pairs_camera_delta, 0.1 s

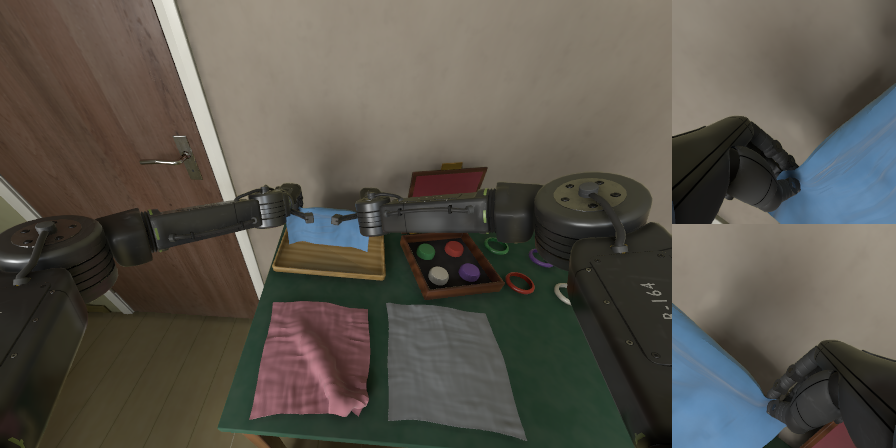R 79 -34 699, 4 40 91, 9 -91 40, 0, tips 14 31 103, 20 41 105, 3 38 103, -8 36 47, -18 35 43. L -106 -47 714, 5 40 91, -10 91 -40, 0, tips 13 -30 103, 20 -40 105, 3 -39 104, -9 -36 47, -18 -35 43. Base. Head 0 41. Camera 607, 0 -75 -66

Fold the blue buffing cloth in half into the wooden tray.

R: position x=-2 y=+0 z=+0 rotation rx=+0.0 ry=+0.0 rz=-0.2 thumb thumb_x=+1 thumb_y=+15 thumb_z=-6 index index_x=-3 index_y=-9 index_z=-5 middle middle_x=+2 middle_y=-4 middle_z=-3 ring ring_x=+0 ring_y=-1 ring_z=+0 little little_x=+0 little_y=+0 little_z=+0 | L: position x=-2 y=+0 z=+0 rotation rx=+0.0 ry=+0.0 rz=-0.1 thumb thumb_x=+2 thumb_y=-16 thumb_z=-6 index index_x=-3 index_y=+8 index_z=-4 middle middle_x=+1 middle_y=+6 middle_z=-4 ring ring_x=-1 ring_y=+0 ring_z=+0 little little_x=+1 little_y=+1 little_z=+1 | base forward=+0 left=+0 turn_left=+0.0
